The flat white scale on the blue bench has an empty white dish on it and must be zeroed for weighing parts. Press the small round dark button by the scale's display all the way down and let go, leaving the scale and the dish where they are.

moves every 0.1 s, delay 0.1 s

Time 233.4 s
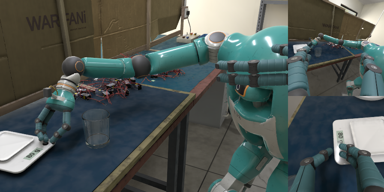C522 R431603420478574436405500532015t500483645i512515646m488515646e496573508 L553531369448511585583483553126t500575645i512426647m488426647e621586339

R500510501
R500512501m500501501
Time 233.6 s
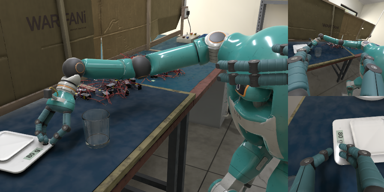C522 R431604420477573436405499532015t500483645i512515646m488515645e497574508 L553531369448511585583483553126t500575645i512426647m488426647e621586339

hold
Rm500503502
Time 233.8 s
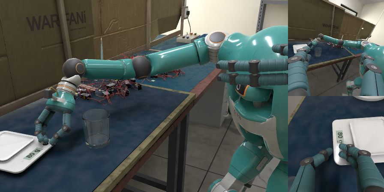C522 R431604420477573436405499533014t500483645i512515646m488514645e497574508 L553531369448511585583483553126t500575645i512426647m488426647e621586339

Rm500503503
Rm500504503
R501509501t500495500i500506500m500509503
R501496501t500486500i500514500m500520502
R500481502t500479500i500522500m500532501
